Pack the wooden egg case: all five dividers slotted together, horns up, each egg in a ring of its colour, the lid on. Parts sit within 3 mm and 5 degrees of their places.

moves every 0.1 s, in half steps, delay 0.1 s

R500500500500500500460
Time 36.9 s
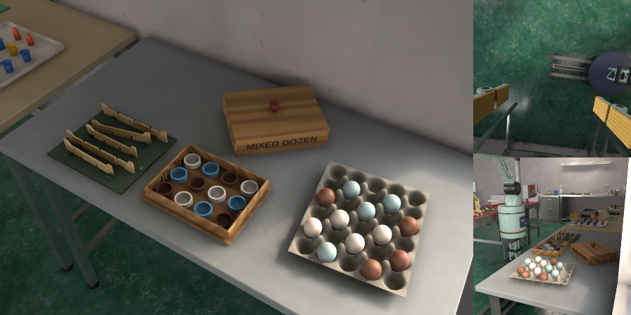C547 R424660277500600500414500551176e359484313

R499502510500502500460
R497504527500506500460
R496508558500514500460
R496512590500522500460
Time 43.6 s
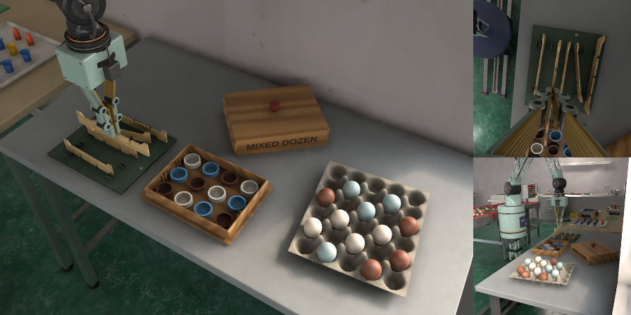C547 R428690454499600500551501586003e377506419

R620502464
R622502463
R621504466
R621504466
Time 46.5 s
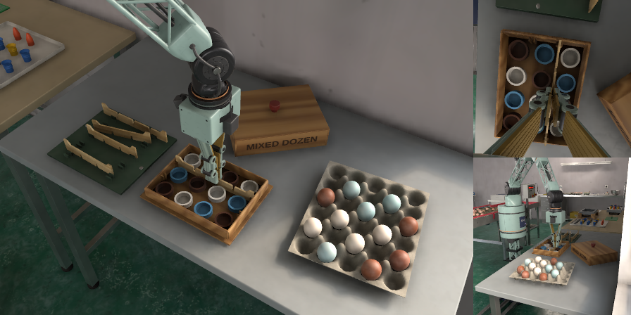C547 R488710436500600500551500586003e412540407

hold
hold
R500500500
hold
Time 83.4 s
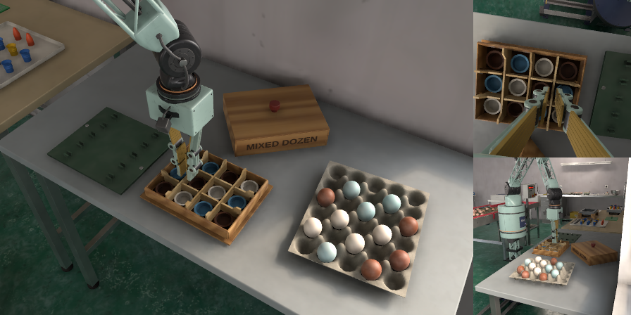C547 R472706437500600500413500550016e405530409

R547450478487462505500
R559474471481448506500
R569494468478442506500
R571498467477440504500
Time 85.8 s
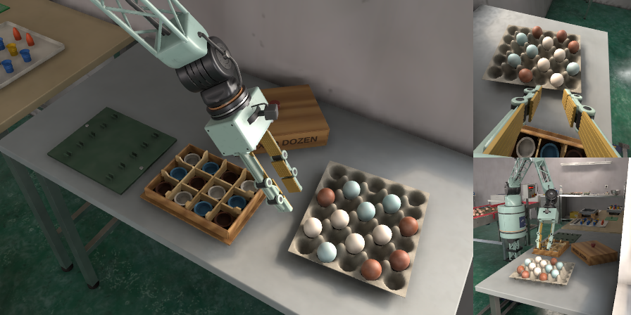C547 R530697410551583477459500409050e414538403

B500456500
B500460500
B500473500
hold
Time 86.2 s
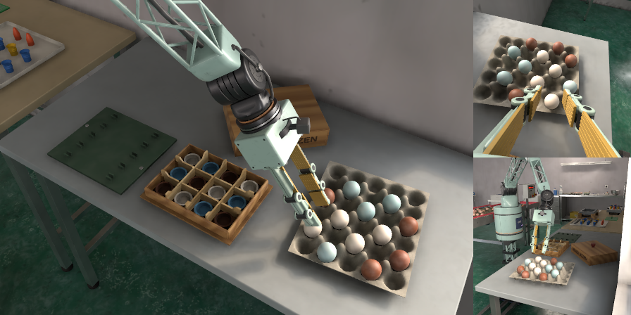C547 R546697401551583477459500409050e428538394

hold
hold
R500500500
hold
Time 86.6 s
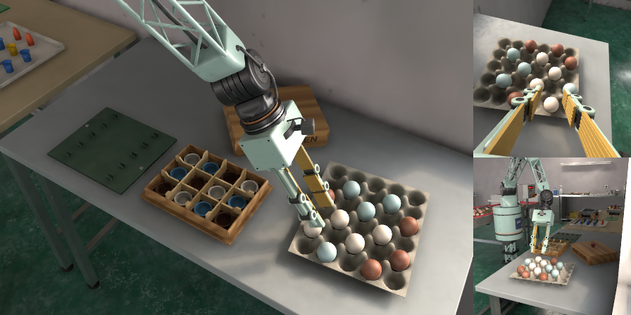C547 R546697400551583477459500409050e430538393

hold
hold
R497504499
R496510500
R493526499
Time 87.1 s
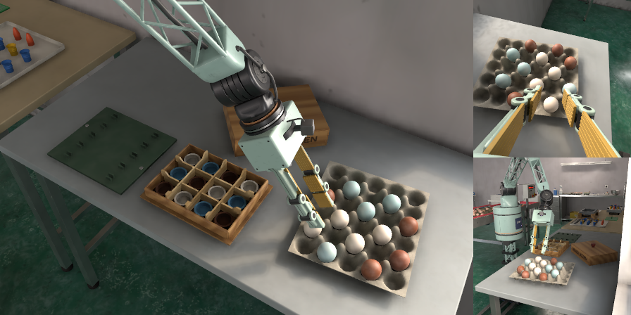C547 R546697400551583477459500409050e430538393

R493538499
R497542499
R500536500
R500524500
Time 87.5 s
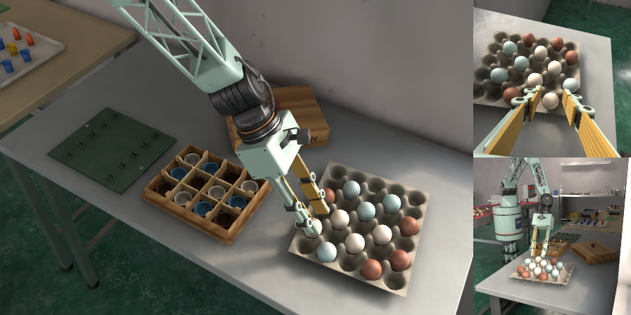C547 R545704400551583477459500409050e432542394

R498512501
hold
R500502500
hold
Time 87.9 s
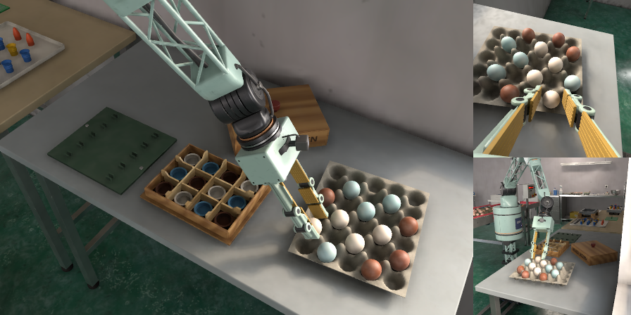C547 R545707400551583477459500409050e433544394

R500500500500500500486
hold
hold
hold
hold
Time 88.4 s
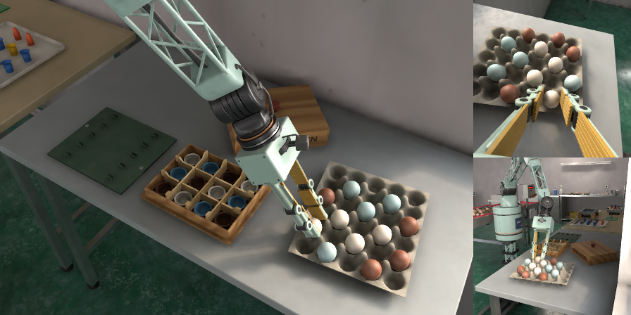C547 R545707400551583477459500409039e433544394

hold
R500500500500500500495
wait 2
R500480500
R498456501
R487424510
R474412519
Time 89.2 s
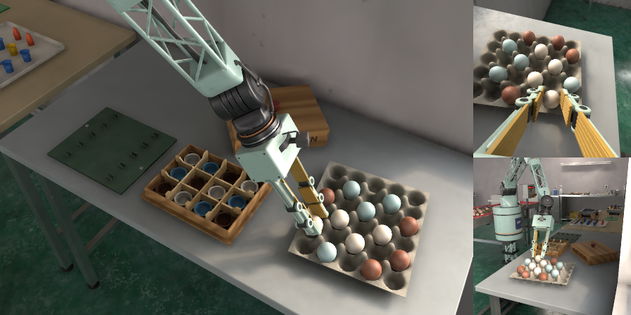C547 R545703400551583477459500409039e431542394

R445430541
R419458560
R404484573
R398494576
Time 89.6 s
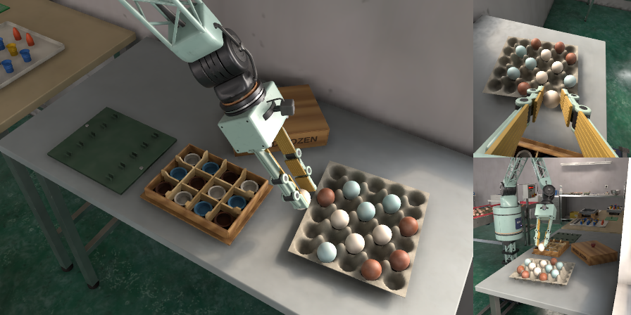C547 R535689408552583478459501409039e421528397

R396502576
R394502577
R394504577500498504500
R394502577
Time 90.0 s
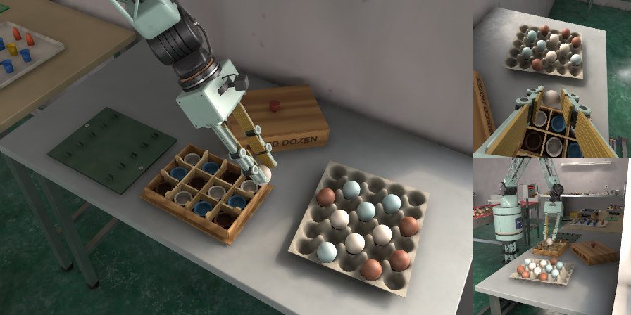C547 R513688424552582478459501409039e410522409

R394502577
R396502576
R398506576
R401508573499500503500
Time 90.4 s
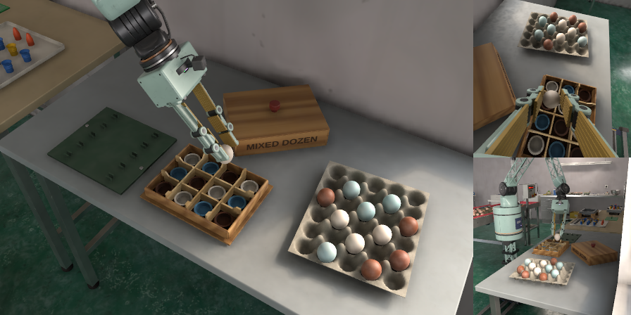C547 R494688438552582478460501408039e398517421

R416514562
R436518546499498503500
R466518524
R487512510
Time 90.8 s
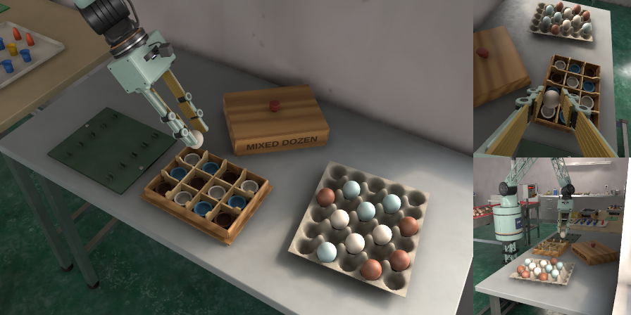C547 R474690453553582478461500408039e389517432

hold
hold
hold
R497510499
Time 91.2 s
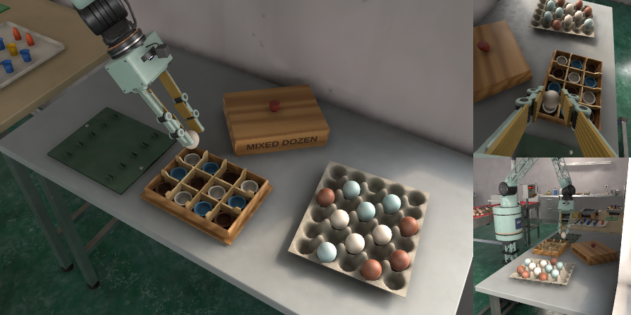C547 R473692454552583478461500408039e388518433

R497522499
R498542501
R498556501
R500554500
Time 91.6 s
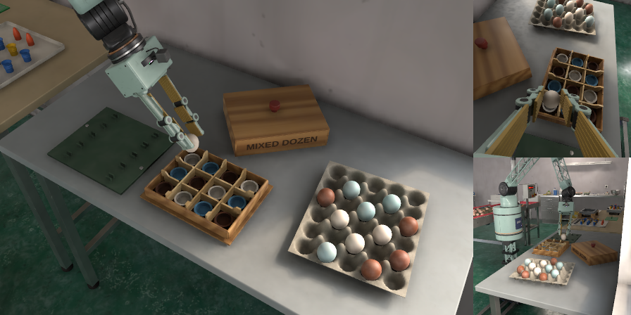C547 R472696454551583478461500408039e390521435

R500542500
R498524501
R498512501
R500504500
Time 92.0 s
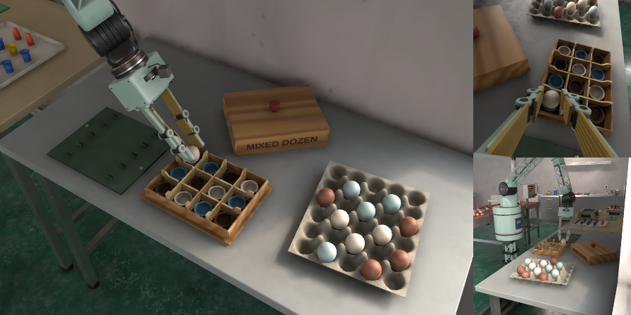C547 R472706454552583478461500408039e394528439

hold
hold
R500500500
hold
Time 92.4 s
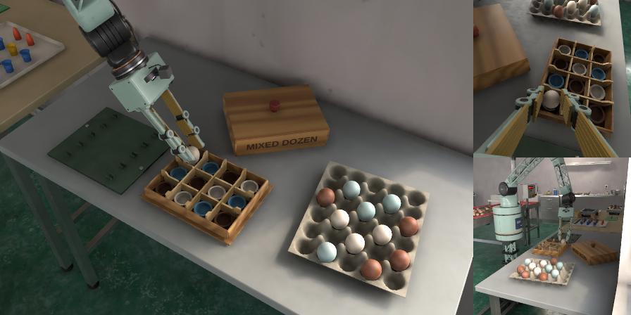C547 R472706454552583478461500408039e394528439

R500500500500500500500
hold
R500500500500500500510
R500500500500500500506
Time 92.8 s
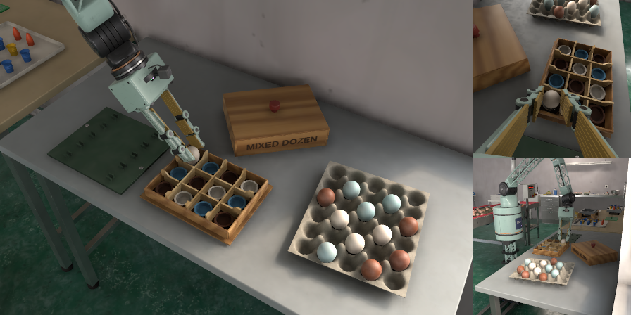C547 R472706454552583479461500408039e394528439

hold
hold
hold
hold
